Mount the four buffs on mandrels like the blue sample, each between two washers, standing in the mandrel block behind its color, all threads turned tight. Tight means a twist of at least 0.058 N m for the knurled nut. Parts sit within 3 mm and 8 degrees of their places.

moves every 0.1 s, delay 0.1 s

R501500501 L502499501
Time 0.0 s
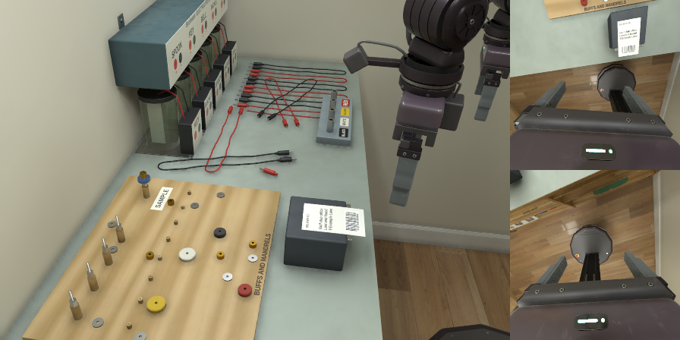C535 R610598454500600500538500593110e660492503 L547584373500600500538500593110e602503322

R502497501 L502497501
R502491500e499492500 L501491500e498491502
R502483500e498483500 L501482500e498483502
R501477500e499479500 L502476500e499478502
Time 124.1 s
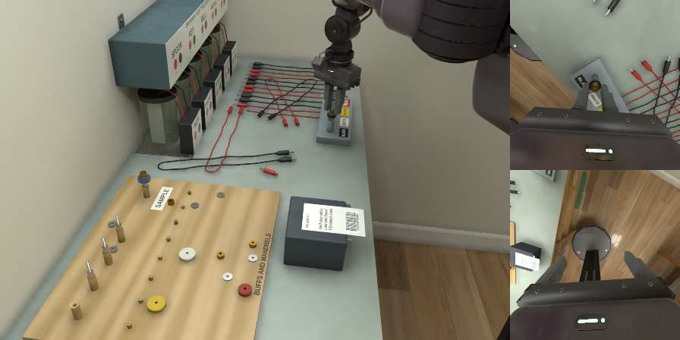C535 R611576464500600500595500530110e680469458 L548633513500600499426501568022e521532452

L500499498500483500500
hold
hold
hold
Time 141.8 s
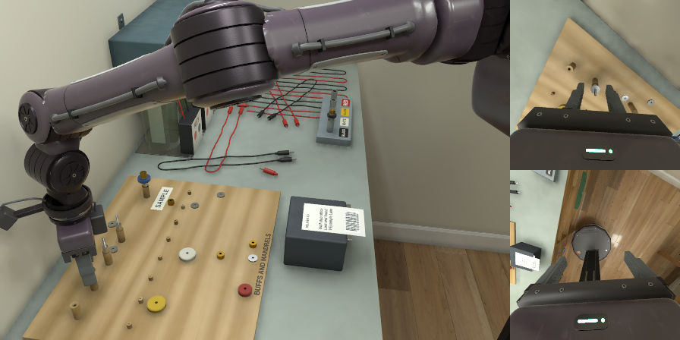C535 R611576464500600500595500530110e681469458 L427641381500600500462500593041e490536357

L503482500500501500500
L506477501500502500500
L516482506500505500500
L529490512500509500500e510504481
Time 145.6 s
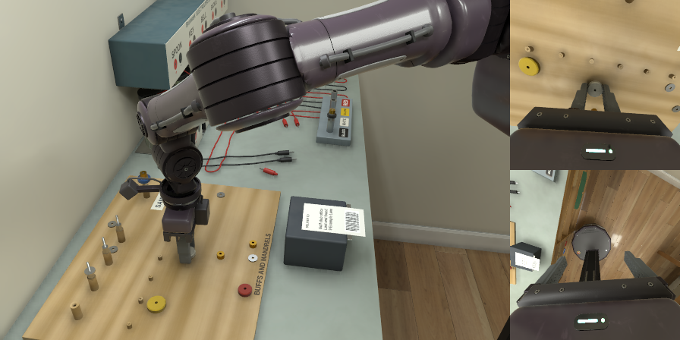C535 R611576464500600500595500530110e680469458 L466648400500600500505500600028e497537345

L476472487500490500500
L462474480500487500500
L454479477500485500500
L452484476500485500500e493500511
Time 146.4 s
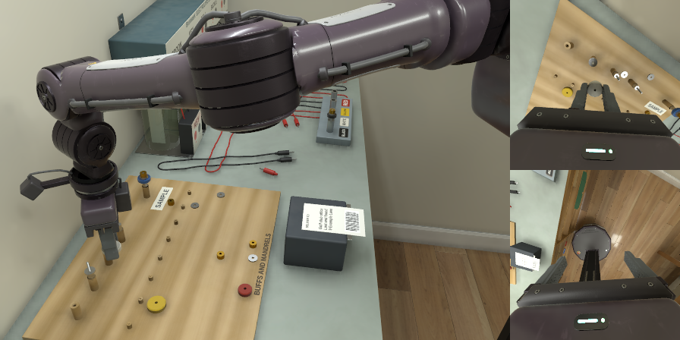C535 R611576464500600500595500530110e680469458 L435632384501600500470500596027e494537349

L486503492500495500500
L494504496500497500500
L499502498
hold
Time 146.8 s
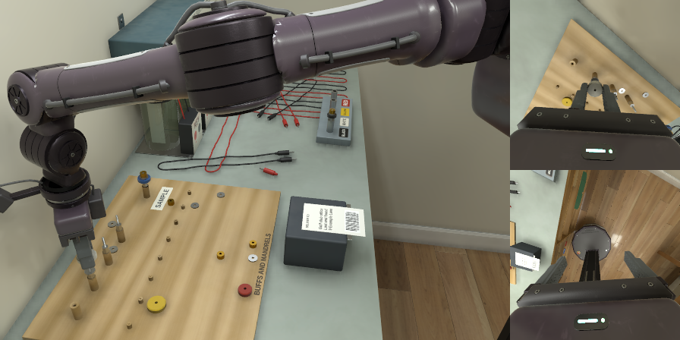C535 R611576464500600500595500530110e681469458 L428634381501600500463500593027e491536354

hold
L502499499
hold
hold
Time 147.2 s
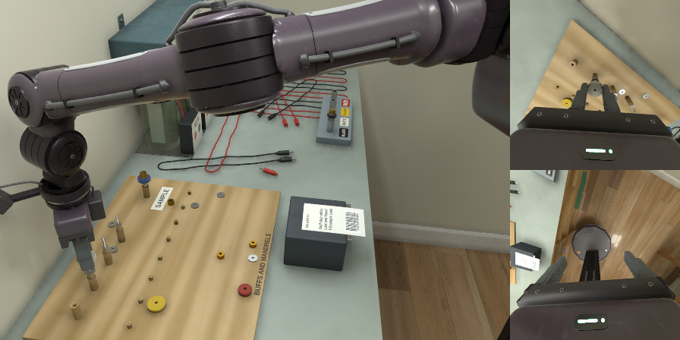C535 R611576464500600500595500530110e681469458 L428634381500600500463500593027e491536354

L502500499
L502500499
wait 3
L501500500
L501501500
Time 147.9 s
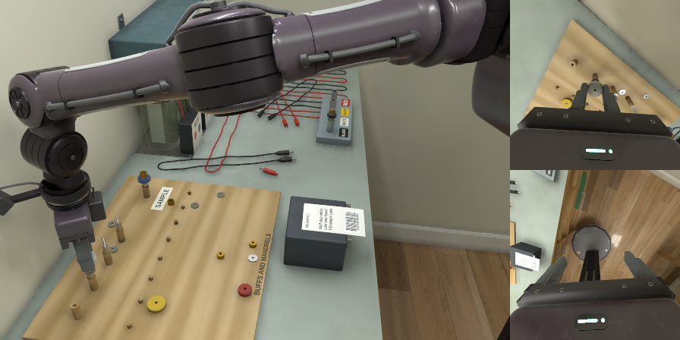C535 R611576464500600500595500530110e681469458 L428634381500600500463500593027e491536354

L502501499
L502501499
L501502499
L501502500
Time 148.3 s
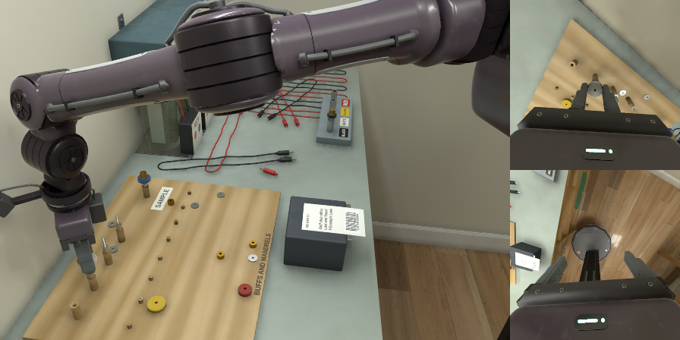C535 R611576464500600500595500530110e681469458 L428635381500600500462500593027e491536355

L501503500
L502504499
L502504499
L502504500
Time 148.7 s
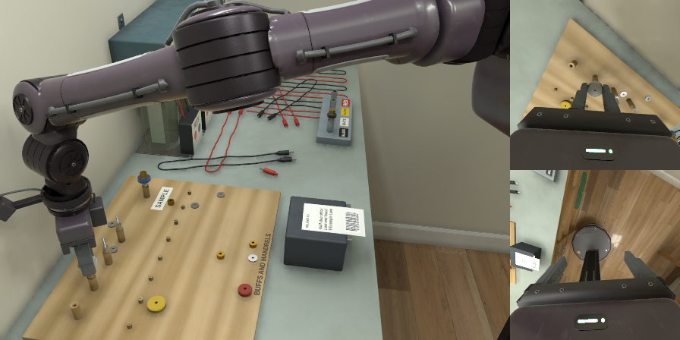C535 R611576464500600500595500530110e681469458 L428637381500600500463500593027e491536356

L502504499
L501504499
L501503500
L502501500500500500513
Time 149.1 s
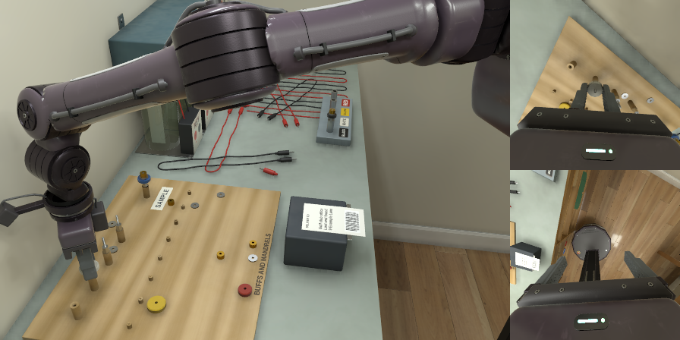C535 R611576464500600500595500530110e681469458 L428640381500600500463500593027e490536357

L502500500
hold
hold
hold
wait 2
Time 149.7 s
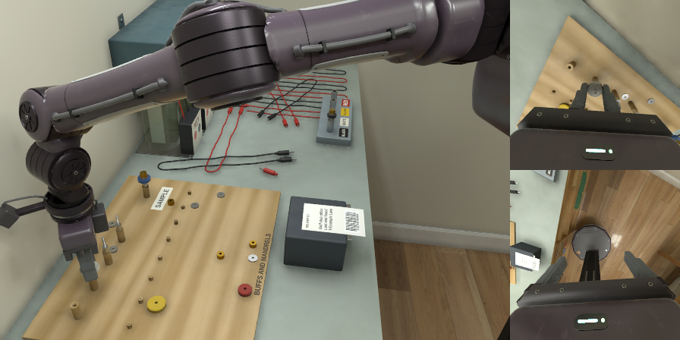C535 R611576464500600500595500530110e680469458 L428640381500600500462500593028e490536357

hold
hold
hold
hold
hold
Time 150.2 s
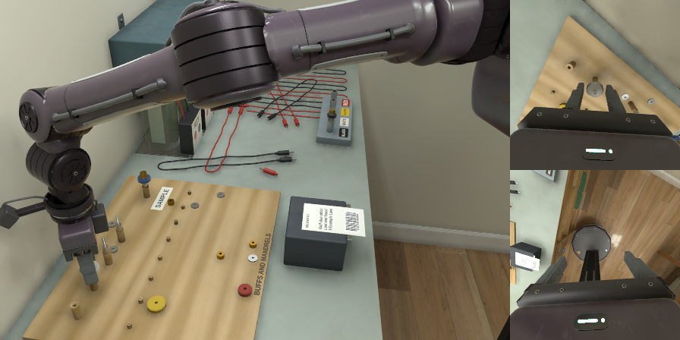C535 R611576464500600500595500530110e681469458 L428640381500600500463500593040e490536357

L501498499
L501497499
hold
hold
L502494500
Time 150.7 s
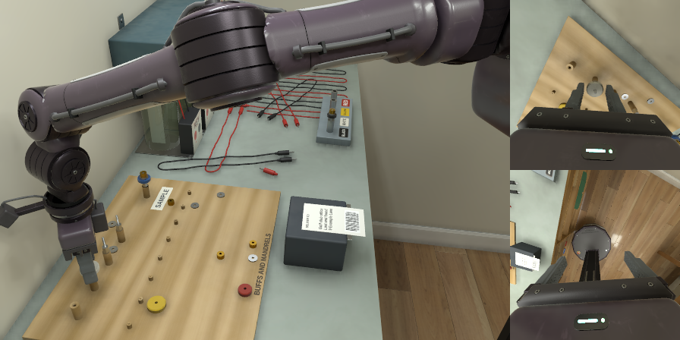C535 R611576464500600500595500530110e681469458 L428640381500600500462500593040e490536357

L502488500500501501500
L502483500500507501500
L502482502500515500500
L502487508500527500500
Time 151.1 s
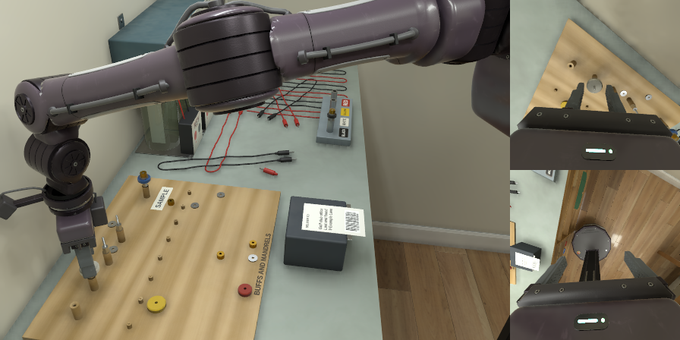C535 R611576464500600500595500530110e681469458 L428636381500600500467500594040e491536354

L502492513500537500486
L503495516500542500500
L503497517500545500500
L503498516500545500500
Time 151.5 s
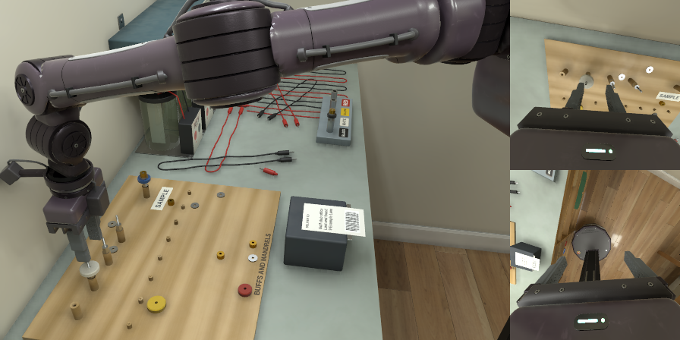C535 R611576464500600500595500530110e681469458 L428632386500600500518500598040e490535356

L503498515500544500500
L503498516500545500500
L503499516500545500500
L503500516500543500500
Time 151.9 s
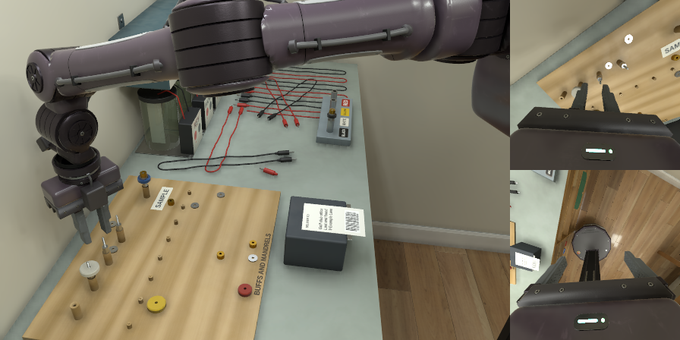C535 R611576464500600500595500530110e681469458 L429631394500600500577500564026e489534360

L503500515501541501500
L503500513501537501500
L503501510500531500500
L502501508500525500500
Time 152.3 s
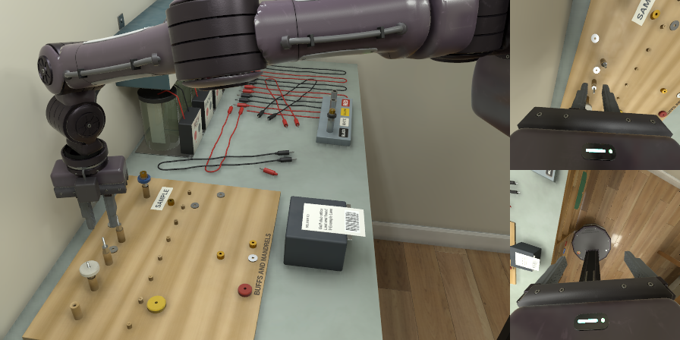C535 R611576464500600500595500530110e681469458 L430632401500600500600500507026e487534363

L502501506500519500500
L502501503500513500500
L501501501500508501500
L501500500
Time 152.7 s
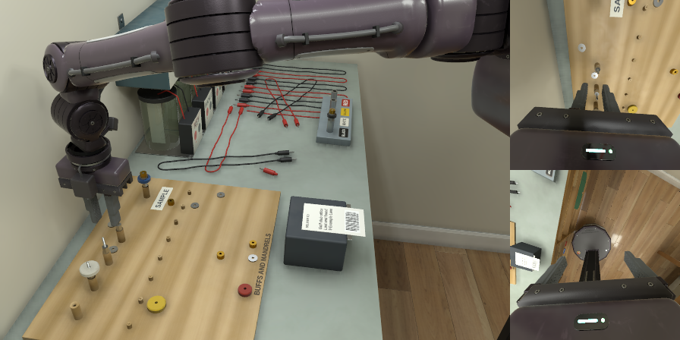C535 R611576464500600500595500530110e681469458 L430633404501600500597499476026e487534366

hold
L502499499500500500500
hold
hold
L501503499
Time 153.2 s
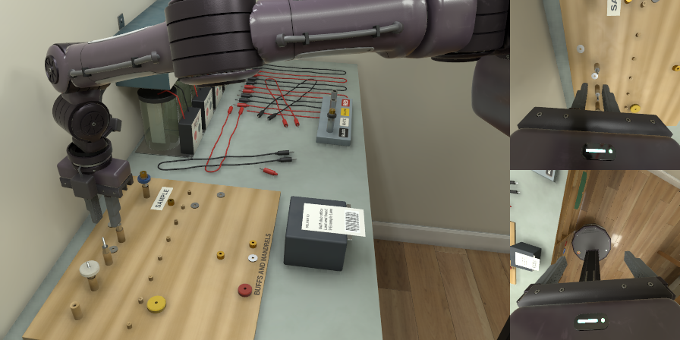C535 R611576464500600500595500530110e681469458 L430634404500600500596500473026e487534366

L501509498
L502518498
L502524499
L501524500
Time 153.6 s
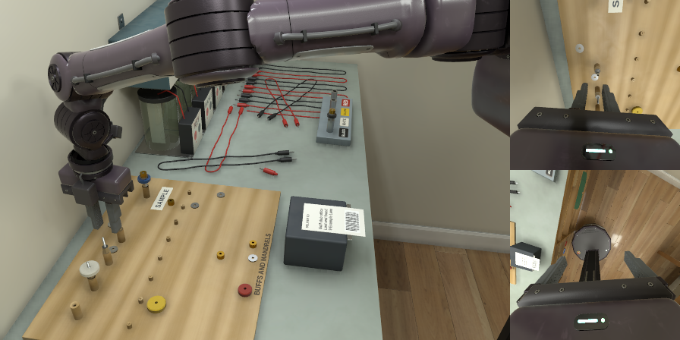C535 R611576464500600500595500530110e681469458 L430638404500600500596500473026e486535367

L501522500
L502518499
L502513499
L501508499
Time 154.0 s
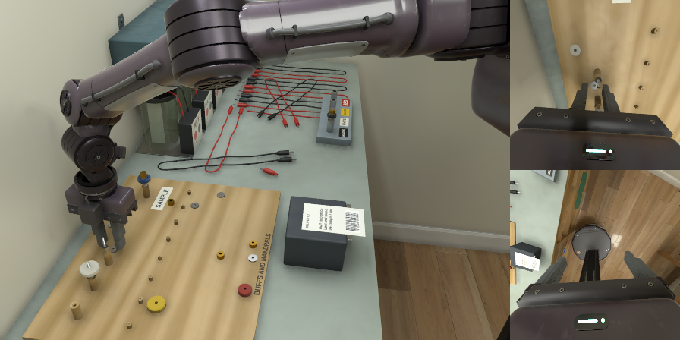C535 R611576464500600500595500530110e681469458 L430649404500600500596500473026e485538372

L501504500
hold
hold
L502500499500500500473
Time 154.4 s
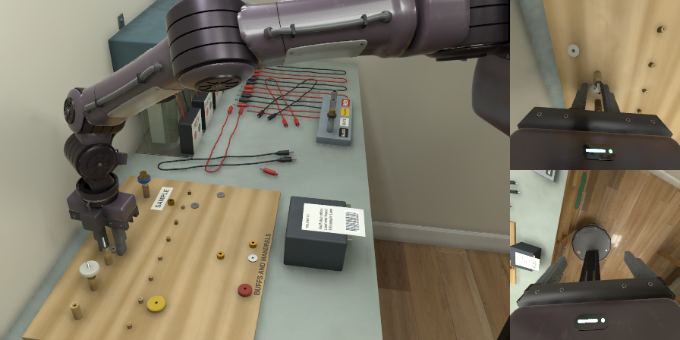C535 R611576464500600500595500530110e681469458 L430651404500600500596500473026e485539374

hold
hold
hold
hold
hold
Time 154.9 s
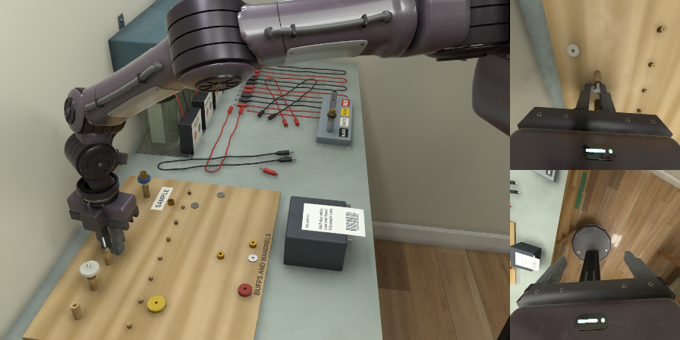C535 R611576464500600500595500530110e680469458 L430651404500600500596500473016e485539374

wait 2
L501495500
L501488499
L501476499
L502467499500499500500
L502462498500492500500
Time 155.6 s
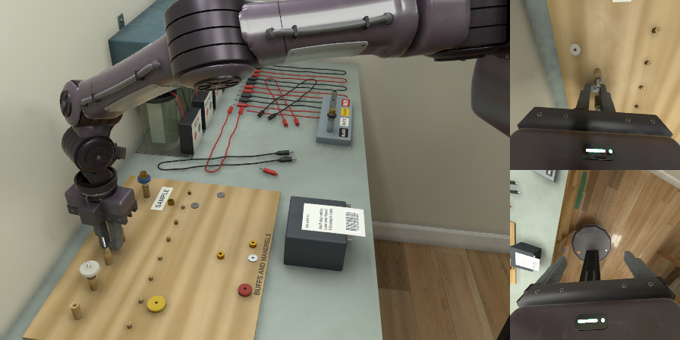C535 R611576464500600500595500530110e681469458 L430646404500600500596500473016e485537371

L501463496500483500500
L500475491500471499500
L500488487500461499500
L499495484500457500500
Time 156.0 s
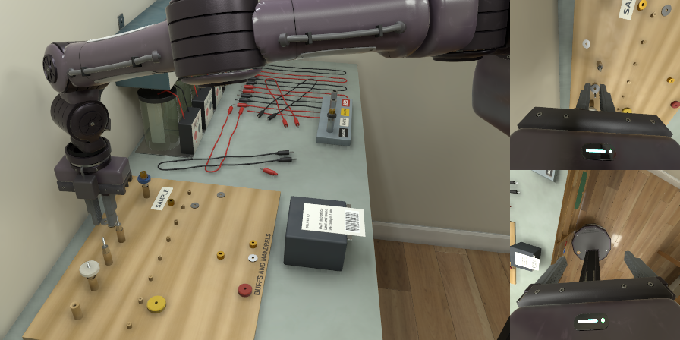C535 R611576464500600500595500530110e681469458 L430632401500600500600500508016e487533363

L500497482500456500500
L500498482500456500500
L500499482500456500500e502502494
L500500483500456500500e502504494
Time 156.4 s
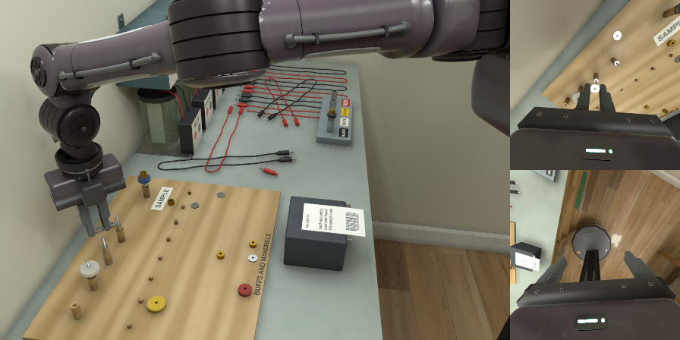C535 R611576464500600500595500530110e681469458 L429631394500600500579500562016e489532360

L500500483500457500500
L500501483500458500500
L500502484500459500500
L499502486500464500500
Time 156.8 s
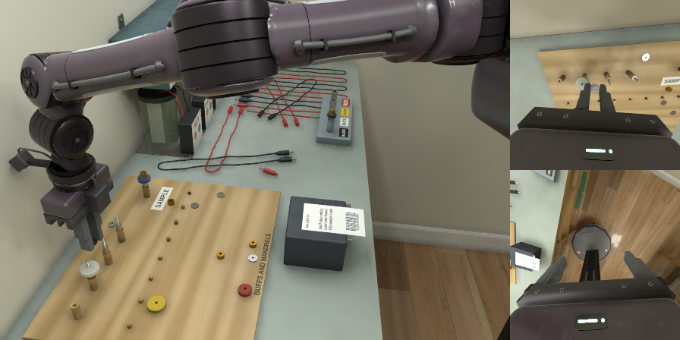C535 R611576464500600500595500530110e681470457 L429631387500600500524500597016e490533357

L500502489500469500500
L501502491500475501500
L501502493500481501500
L501502495500487500500
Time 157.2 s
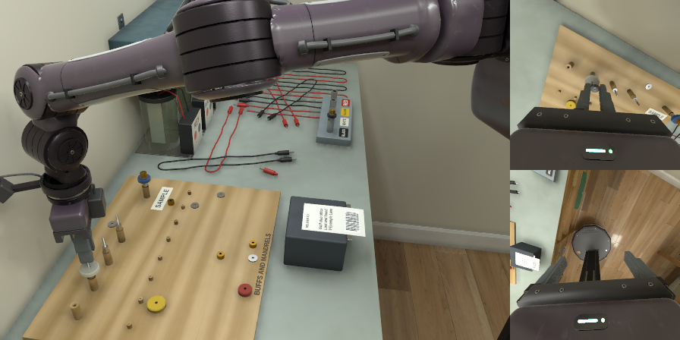C535 R611576464500600500595500530110e681470457 L428633382500600500475500597016e491533355

L501501498500493500500
L501500500500497500500
hold
hold
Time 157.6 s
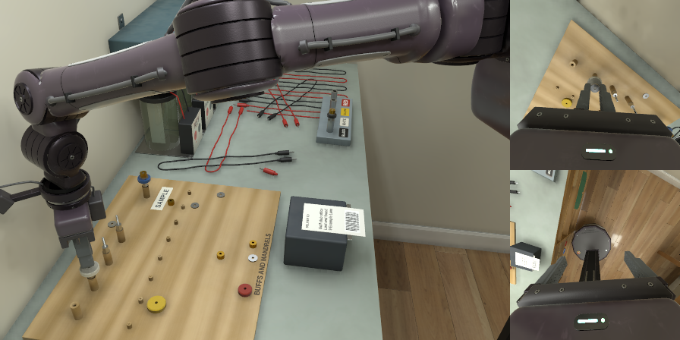C535 R611576464500600500595500530110e681470457 L428634381500600500463500593016e491533355

L502499499
hold
L502500499
L502502499
L501502499
L501502499
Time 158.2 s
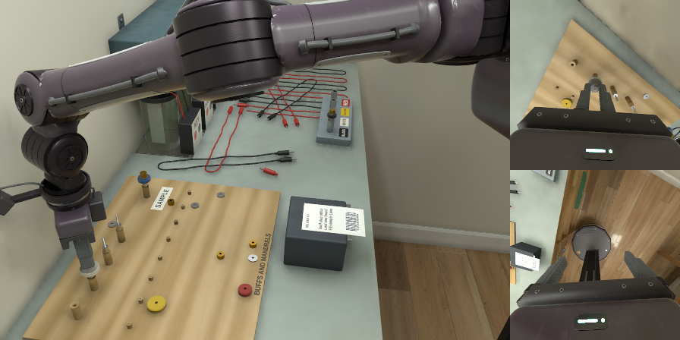C535 R611576464500600500595500530110e681470457 L428635381500600500463500593016e491533355

L501502500
L501502500
L502503499
L502504499
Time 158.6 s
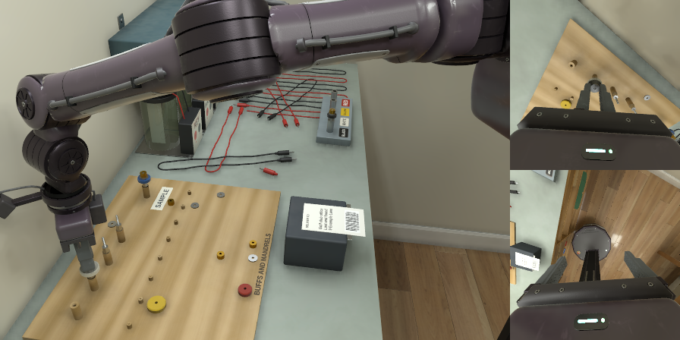C535 R611576464500600500595500530110e681470457 L428636381500600500463500593016e490534356

L501503499
L501501499500500500511
hold
hold
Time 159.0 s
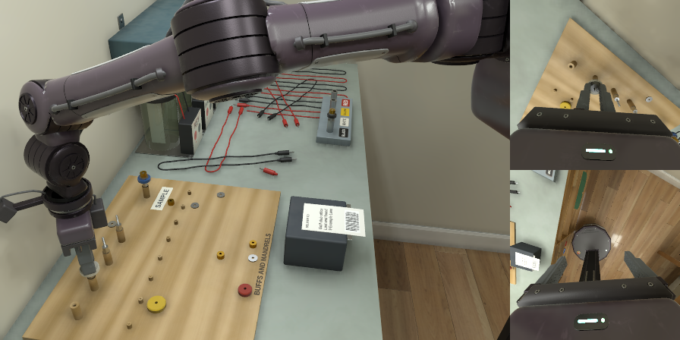C535 R611576464500600500595500530110e681470457 L428638381500600500463500593016e490534357

hold
hold
hold
L501493500
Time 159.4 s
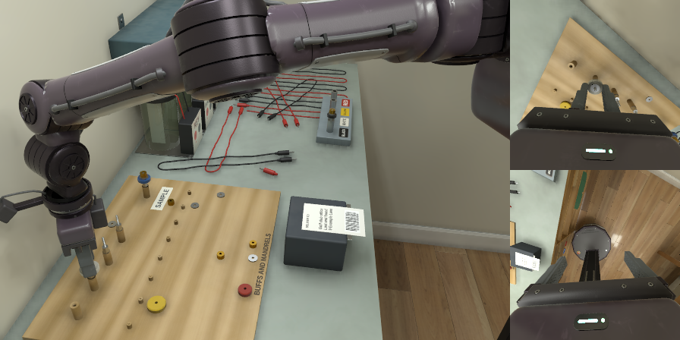C535 R611576464500600500595500530110e681470457 L428638381500600500463500593027e490534357

L503488500
L509486502501502500500
L518486505501505500496
L533490509500509500500
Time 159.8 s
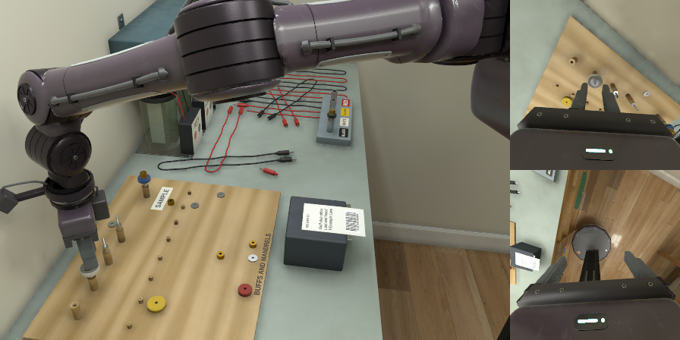C535 R611576464500600500595500530110e681470457 L430633382500600500465500594027e491533354

L546495514500512501500
L554499517500514500500
L558503519500515500500e513499482
L559508520500515500500e510500487
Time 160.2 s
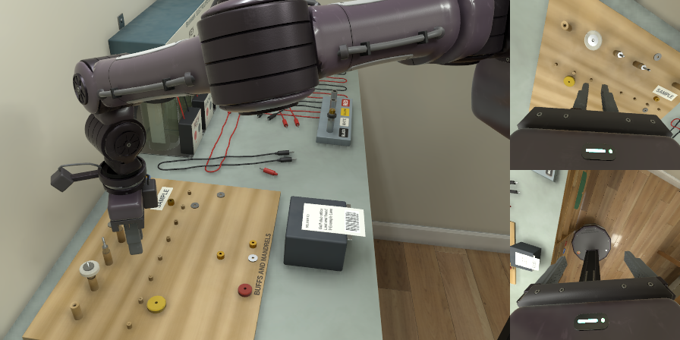C535 R611576464500600500595500530110e681470457 L450632388499600500483500599023e498530343

L557510519500515499500e506500492
L550512516500514499500
L542515514501512499500
L532516510501509499500
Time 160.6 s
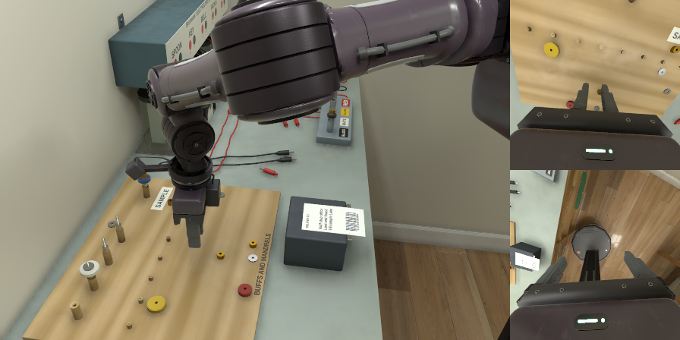C535 R611576464500600500595500530110e681470457 L473637397499600500505500600023e501530339

L523516506500507500500
L513513503500505500500
L506508501500503500500
L502503500
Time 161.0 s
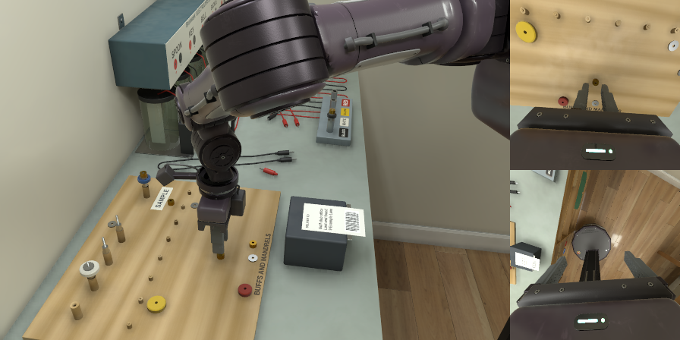C535 R611576464500600500595500530110e681470457 L482644400500600500515500599023e499530342

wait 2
L501499499
hold
L500500499
hold
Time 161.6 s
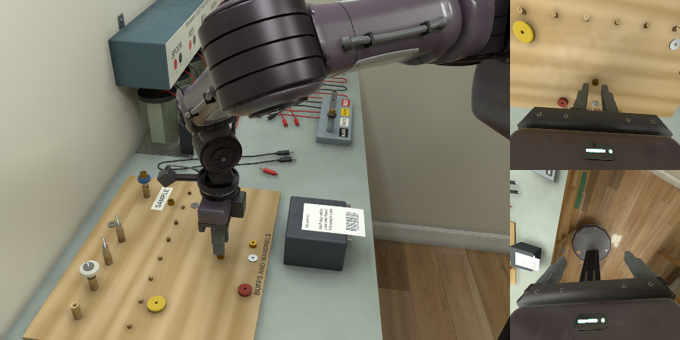C535 R611576464500600500595500530110e681470457 L482644400500600500515500599023e498530342

hold
hold
L501504500
L500510500
L500513500
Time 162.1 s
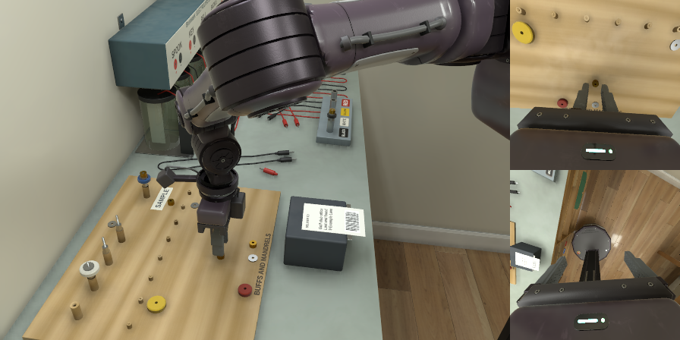C535 R611576464500600500595500530110e681470457 L481645400500600500515500599023e498530343

L501512500
L501509500
L502505499
L502502499
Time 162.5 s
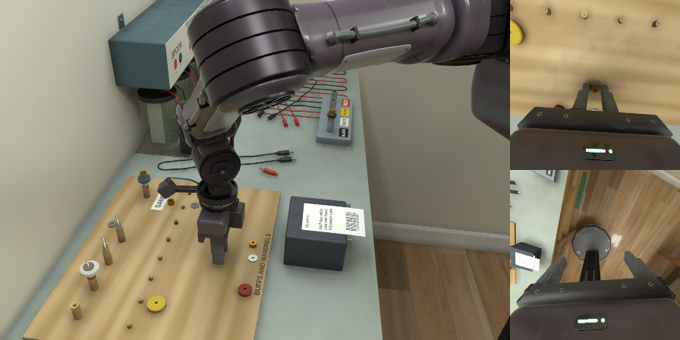C535 R611576464500600500595500530110e681470457 L481651400500600500515500599023e496531346

hold
hold
L501501499500500499477
hold
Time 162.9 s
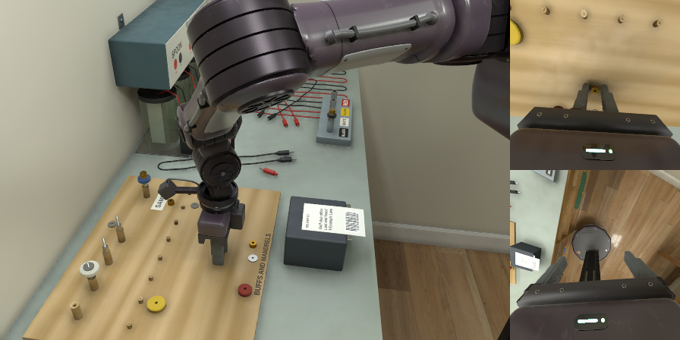C535 R611576464500600500595500530110e681470457 L481651400500600500515500599023e495531347

hold
hold
hold
hold
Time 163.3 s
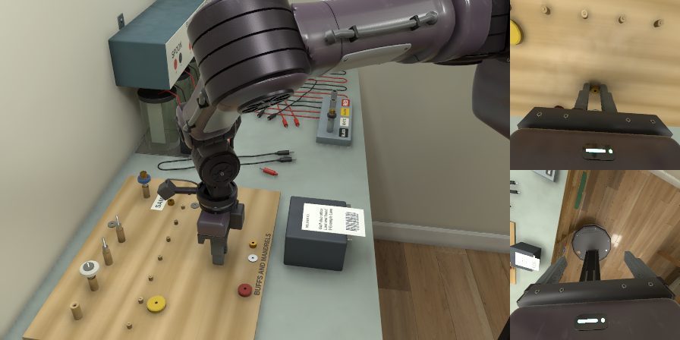C535 R611576464500600500595500530110e681470457 L481651400500600500515500599013e495531347

hold
hold
L502495500
L501488499
L496479497500498501500e508499488
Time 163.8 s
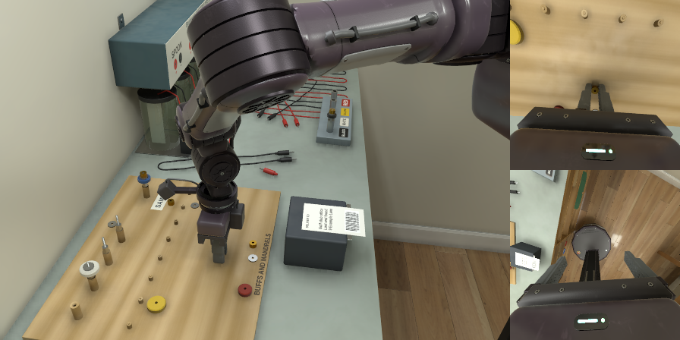C535 R611576464500600500595500530110e681470457 L481651400500600500515500599013e496531346

L489472495500495501500e510499486
L474473490500490500500e508499489
L459477484500487500500e504499495
L449482482500486500500e499501501
